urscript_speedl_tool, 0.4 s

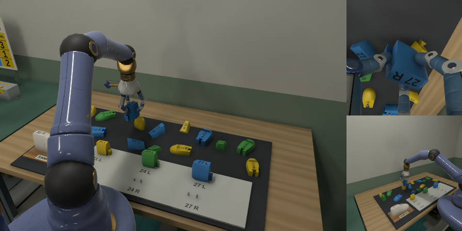R -183 594 1036, -1 100 10, 55 -7 83, 41, tips 0 -29 147, 23 14 147, -26 15 147. Base. Camera 731, 0 52 85, 100 0 0

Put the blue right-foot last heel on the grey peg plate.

speedl(in_tool([-0.262, -0.123, -0.022, 0.05, 0.08, -1.16]), a=5)
rq_move(208)
set_thumb([0.000, 0.000, 0.000])
set_index([0.000, 0.000, 0.000])
set_middle([0.000, 0.000, 0.000])
set_base([0.000, 0.000, 0.000])
